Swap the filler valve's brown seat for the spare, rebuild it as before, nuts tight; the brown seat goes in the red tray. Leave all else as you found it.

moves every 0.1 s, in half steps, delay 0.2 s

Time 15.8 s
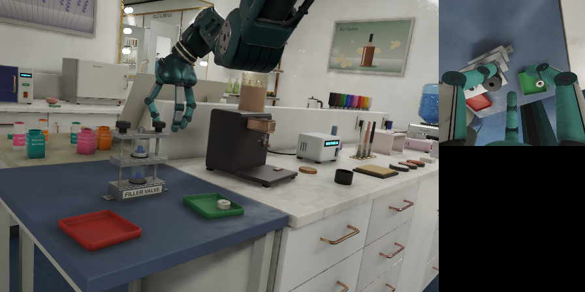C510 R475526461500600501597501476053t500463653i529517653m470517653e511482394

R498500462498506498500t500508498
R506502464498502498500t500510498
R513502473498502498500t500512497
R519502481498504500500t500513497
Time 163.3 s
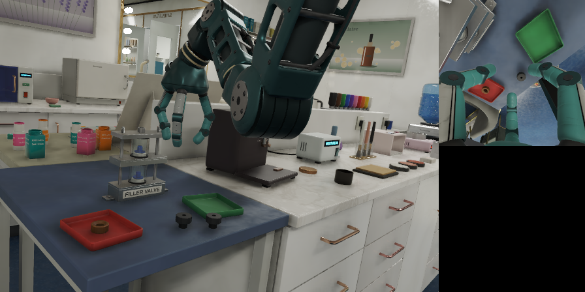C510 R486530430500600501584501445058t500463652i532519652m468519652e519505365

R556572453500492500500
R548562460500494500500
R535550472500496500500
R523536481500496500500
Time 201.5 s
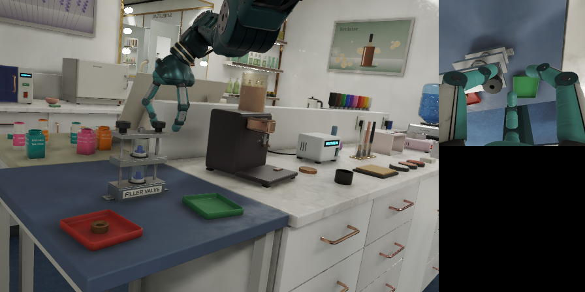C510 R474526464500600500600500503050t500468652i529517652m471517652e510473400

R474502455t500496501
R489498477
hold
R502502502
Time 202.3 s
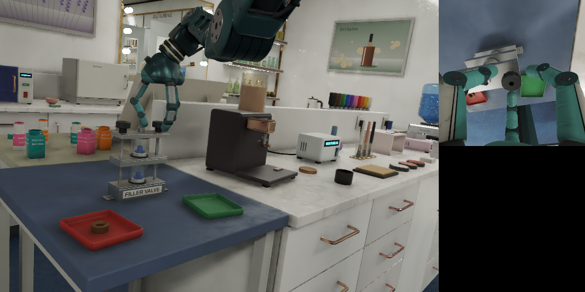C510 R468526458500600500600500503050t500467652i529517652m471517652e507477397

R500498496
hold
hold
hold
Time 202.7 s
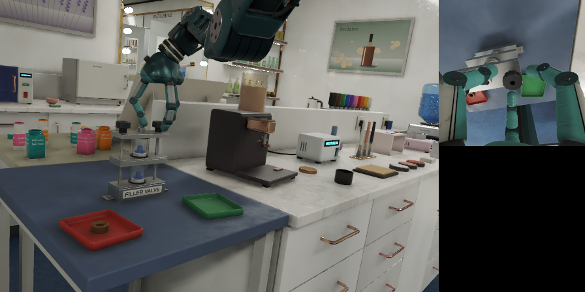C510 R468526457500600500600500503050t500467652i529517652m471517652e507478396

R500498500t500505500i496498500m504498500
R500496500t500511500i491495500m509495500
R500498500t500511500i491495500m509495500
Rt500512500i490495500m510494500
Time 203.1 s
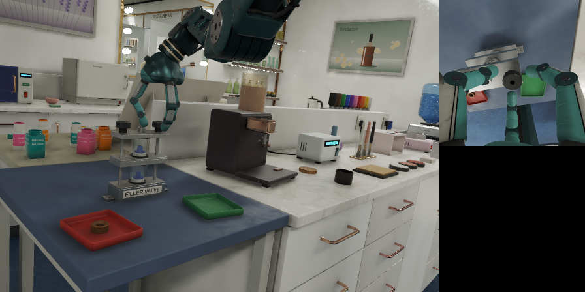C510 R468526458500600500600500503047t500469652i527516652m472516652e507477396

R500502500t500510500i490494500m510494500
R500502500500502500500t500500499i499500500m502499500
R500502500500514500500t500512493i485491491m514492492
R500504500500528500500t500524485i471483478m528484479
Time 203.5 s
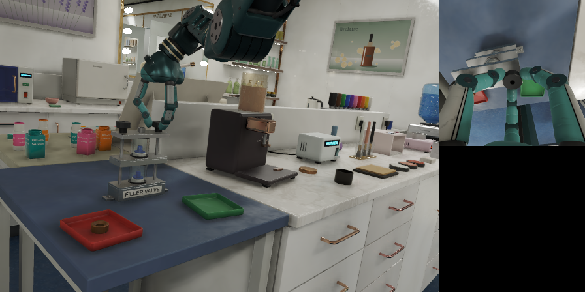C510 R468525458500600500600500503027t500479654i520511654m481511653e507477396

R500502500500538500500t500528484i467481475m531482476
R500500500500540500500t500529482i465480472m534481473
R500498500500540500500t500530481i464479471m534480472
R500498500500540500500
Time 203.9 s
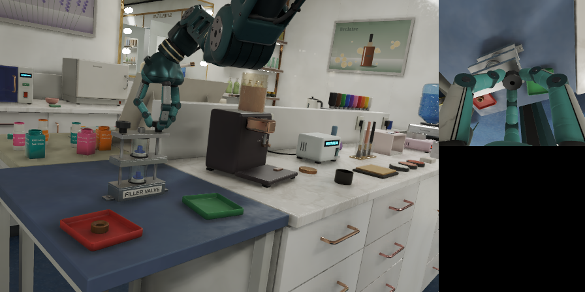C510 R468526458500600500598500482024t500480651i518511651m483510651e507480394

R500498500500540500500
R502498500500536500500
R504498498500524500500
Rt500528483i462478470
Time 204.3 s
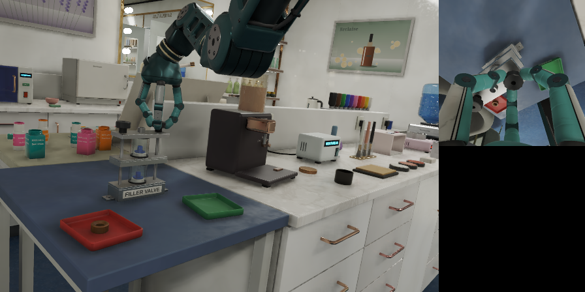C510 R468526458500600500589500455024t500481651i520511651m483510651e507484390

hold
hold
R502498498500526500500
R504498498500546500500
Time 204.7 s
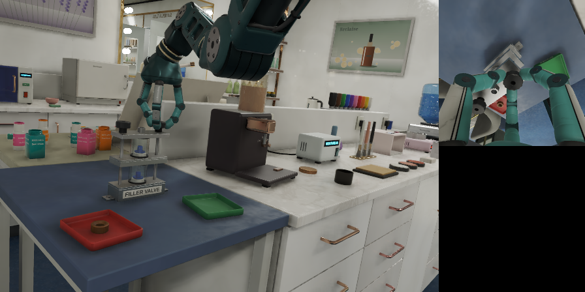C510 R468526458500600500588500452024t500481651i519511651m483510651e507485390

R502498498500538500500
hold
hold
hold
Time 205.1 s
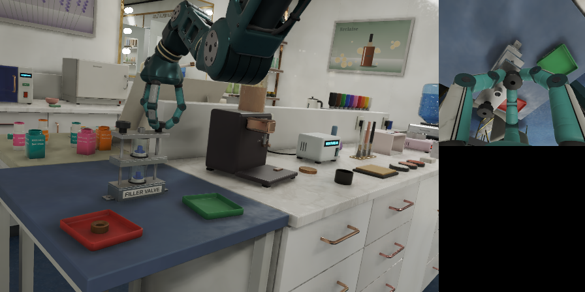C510 R468526458500600500576500435024t500481651i519511651m483510651e506487388

Rt500515493i479488488m519489489
R502496498t500501500i499500500m501500500
Rt500499500i501500500m499500500
Rt500499500i501501500m499501500
Rt500499499i501501499m499501499
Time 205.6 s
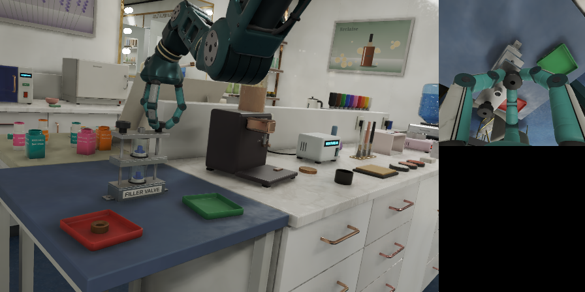C510 R468526458500600500576500435025t500480651i519511652m482510651e506487388

Rt500499499i502501499m498501499
Rt500491500i508504500m492505500
R502496500t500483500i512507501m487508501
R500484500t500479501i516509501m483510502
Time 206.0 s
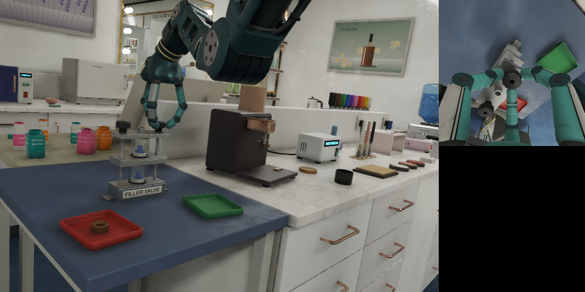C510 R468525458500600500575500434031t500476651i522513651m480512651e506487388

R500470500t500481501i517510501m482510501
R502468496t500482500i517510500m483510500
R504472490t500486500i514508500m485508500
R511468480
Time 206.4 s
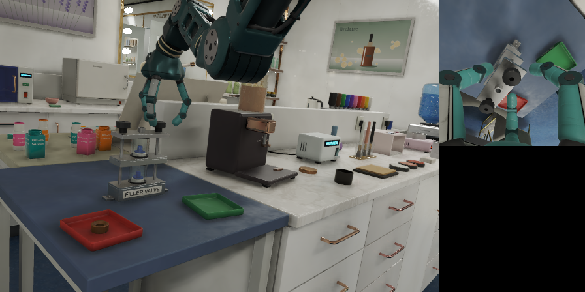C510 R468521458500600500575500433074t500454652i539523653m462522653e506486388

R516456469
R524438449
R531426433
R531432431
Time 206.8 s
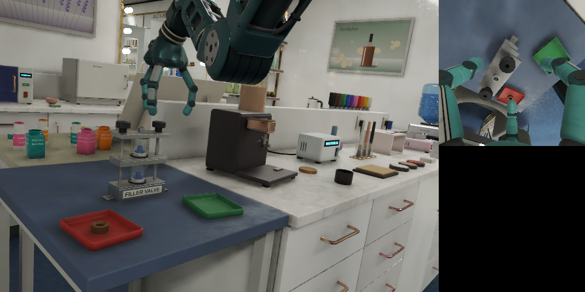C510 R471513453500600500575501433099t500442652i550529653m450529653e507488387

R525452443
R514476467498500498500
hold
hold
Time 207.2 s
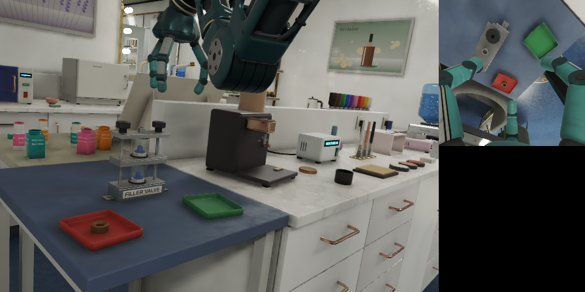C510 R477501440499600501575501433099t500442652i550529653m450529653e508490384

hold
hold
hold
R502498500
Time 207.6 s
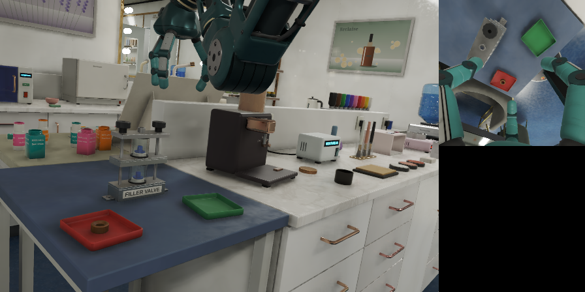C510 R477501440500600500575500433099t500442652i550529653m450529653e508490385

hold
hold
hold
hold
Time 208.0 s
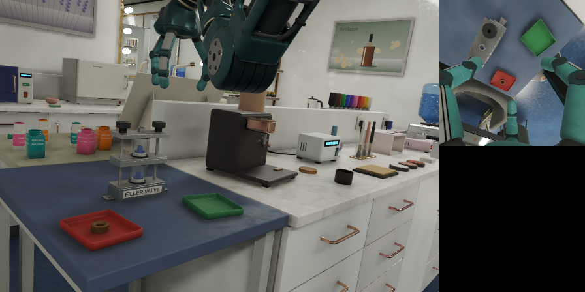C510 R477501440500600500575500433099t500442652i550529653m450529653e508490385

hold
hold
hold
hold
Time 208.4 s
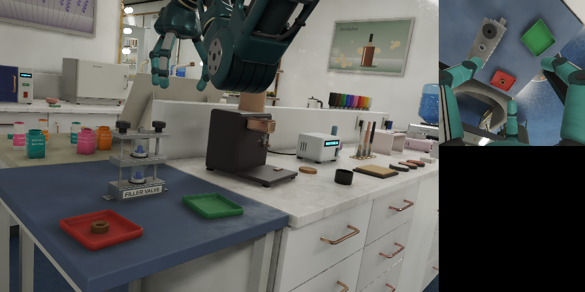C510 R477501440500600500575500433099t500442652i550529653m450529653e508490385

hold
hold
hold
hold
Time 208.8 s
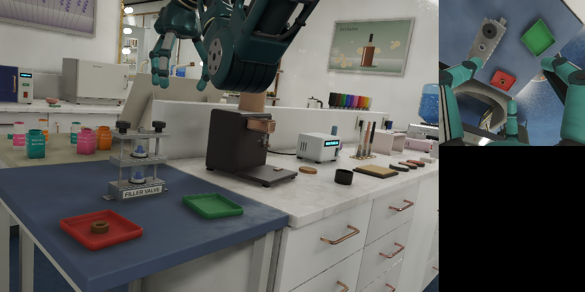C510 R477501440500600500575500433099t500442652i550529653m450529653e508490385

done
